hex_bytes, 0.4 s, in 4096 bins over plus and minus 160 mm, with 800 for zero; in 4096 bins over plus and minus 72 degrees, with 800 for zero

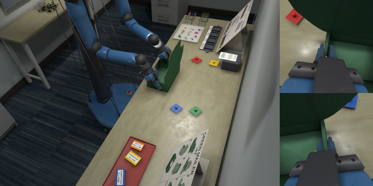R 43 1070 1043, 52 80 -30, -43 -6 -90, 14. L 146 1047 1241, 57 78 -24, -45 6 -89, 18. Base. Camera 1923, -6 73 68, 100 8 0

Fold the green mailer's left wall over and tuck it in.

8367E880383F7FF82CEE29358476DC7B18467F4E148018007FF
